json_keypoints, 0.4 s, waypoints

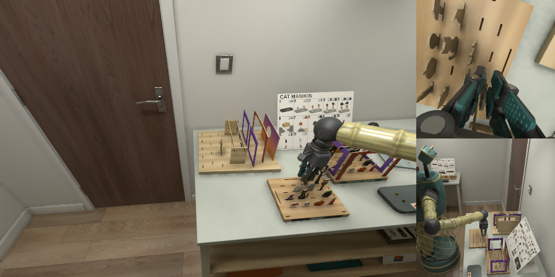R 572 -498 82, 0 0 -100, 100 -8 0, 13. Base. Camera 136 -15 673, 78 -13 -61, -16 -99 0
{"arm": {"points": [572.6, -497.3, 202.5, 555.6, -496.2, 82.5, 588.5, -498.8, 82.4]}, "base": [0.0, 0.0, 0.000]}

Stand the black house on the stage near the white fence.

{"arm": {"points": [581.6, -486.6, 284.1, 565.0, -484.9, 164.1, 597.8, -488.1, 164.0]}}
